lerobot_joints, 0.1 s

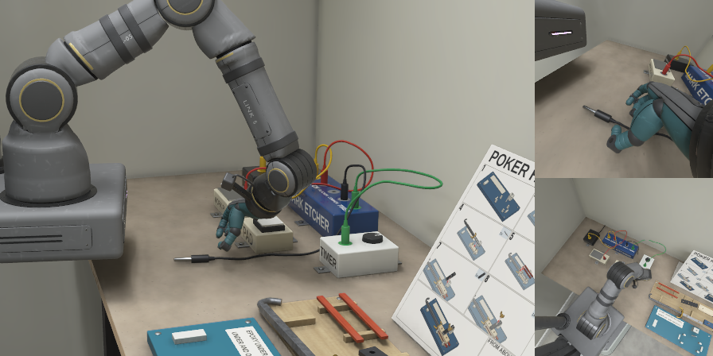R joints -5 50 -14 106 47 71 -120, 330 56 33, -53 0 -85, 1 100 0, 28, tips 13 12 90, 13 68 91, 5 37 62. Torso joints 586. Base. Camera 222 -1377 558, 13 95 -27, 99 -13 1
{"j1.pos": -4.7, "j2.pos": 50.2, "j3.pos": -13.9, "j4.pos": 105.9, "j5.pos": 46.6, "j6.pos": 71.3, "j7.pos": -120.5, "grip.pos": 35, "thumb_x.pos": 12.9, "thumb_y.pos": 11.5, "thumb_z.pos": 90.5, "index_x.pos": 13.1, "index_y.pos": 67.7, "index_z.pos": 91.1, "middle_x.pos": 5.0, "middle_y.pos": 36.6, "middle_z.pos": 62.3, "t1.pos": 586.5, "forward.pos": 0.0, "left.pos": 0.0, "turn_left.pos": 0.0}

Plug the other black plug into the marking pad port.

{"j1.pos": -4.8, "j2.pos": 49.8, "j3.pos": -13.8, "j4.pos": 106.9, "j5.pos": 46.7, "j6.pos": 70.5, "j7.pos": -121.2, "grip.pos": 34, "thumb_x.pos": 12.9, "thumb_y.pos": 13.0, "thumb_z.pos": 90.5, "index_x.pos": 13.1, "index_y.pos": 66.2, "index_z.pos": 91.0, "middle_x.pos": 4.7, "middle_y.pos": 36.7, "middle_z.pos": 62.4, "t1.pos": 586.4, "forward.pos": 0.2, "left.pos": -0.2, "turn_left.pos": 0.0}
